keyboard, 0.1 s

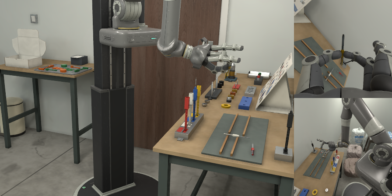R 361 271 1418, 95 28 -15, 8 -67 -74, 4, tips 0 -16 158, 30 97 176, 0 11 160, -30 95 176. Base. Camera 556, 0 28 96, 100 -2 0

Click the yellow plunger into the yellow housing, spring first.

> a4 w7 i2 e3 l2 x4
